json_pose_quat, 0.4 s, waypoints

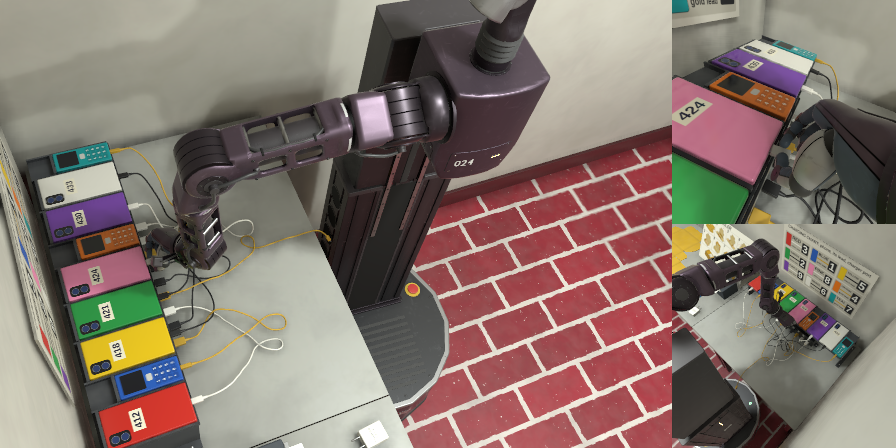R -23 -574 97, 5 -44 -90, -100 -7 -3, 2, tips 13 29 90, 16 48 93, 6 38 53, -8 36 47, -18 35 43. Base. Camera 733 -613 1450, -46 27 -84, 33 94 12
{"arm": {"position": [-0.023, -0.574, 0.097], "rotation": [0.144, 0.710, -0.667, 0.173], "gripper": 0.002, "thumb": [0.013, 0.029, 0.090], "index": [0.016, 0.048, 0.093], "middle": [0.006, 0.038, 0.053], "ring": [-0.008, 0.036, 0.047], "little": [-0.018, 0.035, 0.043]}, "base": [0.000, 0.000, 0.000]}

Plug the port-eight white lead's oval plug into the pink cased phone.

{"arm": {"rotation": [0.145, 0.711, -0.666, 0.173], "gripper": 0.010, "thumb": [0.012, 0.022, 0.091], "index": [0.015, 0.056, 0.092], "ring": [-0.009, 0.036, 0.047]}}
